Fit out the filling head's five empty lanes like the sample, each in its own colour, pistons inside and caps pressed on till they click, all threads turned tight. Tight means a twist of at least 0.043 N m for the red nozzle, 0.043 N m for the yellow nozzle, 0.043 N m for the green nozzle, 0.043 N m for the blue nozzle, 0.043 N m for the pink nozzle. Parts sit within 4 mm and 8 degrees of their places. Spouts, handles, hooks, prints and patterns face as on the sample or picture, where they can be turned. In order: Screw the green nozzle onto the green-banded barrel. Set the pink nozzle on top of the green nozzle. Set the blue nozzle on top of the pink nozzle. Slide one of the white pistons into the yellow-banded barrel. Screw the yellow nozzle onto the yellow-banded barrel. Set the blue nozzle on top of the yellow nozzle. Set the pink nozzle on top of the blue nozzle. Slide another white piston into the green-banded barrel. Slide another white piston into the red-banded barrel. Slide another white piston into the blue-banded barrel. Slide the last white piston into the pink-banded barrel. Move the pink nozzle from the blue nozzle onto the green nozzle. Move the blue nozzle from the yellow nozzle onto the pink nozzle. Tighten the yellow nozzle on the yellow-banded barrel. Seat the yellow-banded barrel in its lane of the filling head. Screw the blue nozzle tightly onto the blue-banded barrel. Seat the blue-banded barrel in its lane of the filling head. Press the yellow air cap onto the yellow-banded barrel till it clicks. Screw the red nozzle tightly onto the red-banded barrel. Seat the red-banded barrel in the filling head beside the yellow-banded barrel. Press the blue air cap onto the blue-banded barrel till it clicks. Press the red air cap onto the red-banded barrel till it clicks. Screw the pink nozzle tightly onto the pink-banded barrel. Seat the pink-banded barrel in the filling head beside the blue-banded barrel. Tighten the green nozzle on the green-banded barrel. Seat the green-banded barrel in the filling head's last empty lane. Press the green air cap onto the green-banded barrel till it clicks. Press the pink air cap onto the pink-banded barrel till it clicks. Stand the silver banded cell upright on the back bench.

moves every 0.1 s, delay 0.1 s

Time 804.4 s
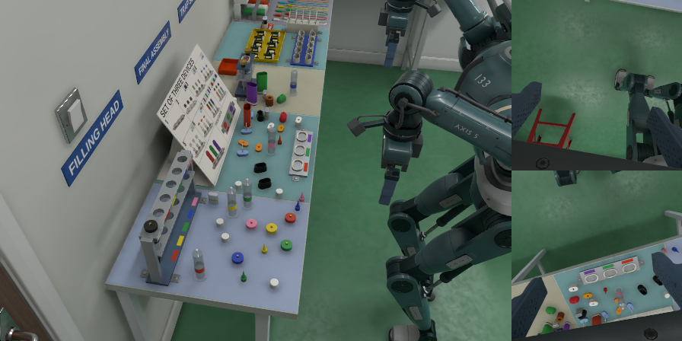C543 R590648523499600500475499403110e628607587 L565661413500600500524500597110e629623376

hold
R500497500 L500497500
R500491500e500491500 L500491500e500491500
R500482500e500482500 L500482500e500482500
R500476500e500478500 L500476500e500477501
R500476500e500478499 L500476500e500477501
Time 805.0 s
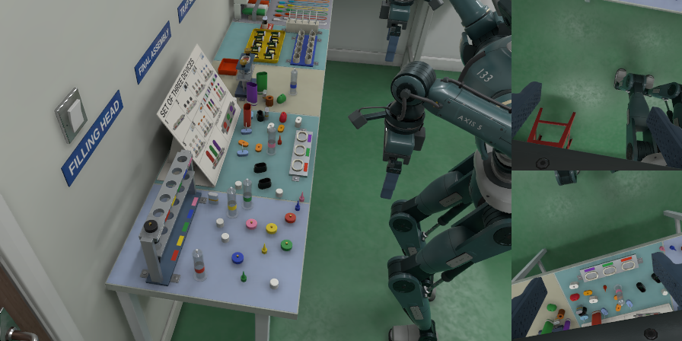C543 R590642523499600500475499403110e628603587 L565655413500600500524500597110e629618376

R500478500e500478500 L500478500e500478500
R500479500e500479500 L500479500e500479500
R500482500e500481501 L500482500e500481499
R500489500e500485501 L500489500e500487498
hold
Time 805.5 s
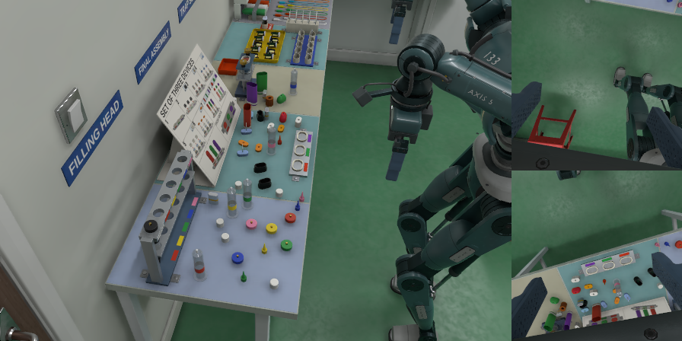C543 R590630523499600500475499403110e628590587 L565644413500600500524500597110e629605376

hold
hold
hold
hold
B502501500
R500500500 L500500500 B508505501
